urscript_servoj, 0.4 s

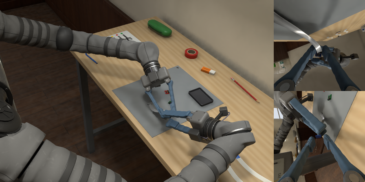R joints 49 36 -45 67 -98 112 -48, 543 -144 73, -29 86 -41, 35 -31 -89, 26. L joints 55 18 -63 72 -86 67 62, 564 -114 62, -12 -90 -43, 83 -33 45, 17. Camera 110 -704 799, 36 66 -66, 89 -46 3
servoj([0.8607, 0.6204, -0.7768, 1.1751, -1.7056, 1.9605, -0.8375]) # right
rq_move(201) # right
servoj([0.9672, 0.3168, -1.1009, 1.2639, -1.5075, 1.1758, 1.0905]) # left
rq_move(220) # left

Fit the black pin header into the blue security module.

servoj([0.8773, 0.6777, -0.7742, 1.1565, -1.7064, 2.0364, -0.9054]) # right
servoj([0.9707, 0.3161, -1.1015, 1.2579, -1.5073, 1.1805, 1.0674]) # left
rq_move(237) # left
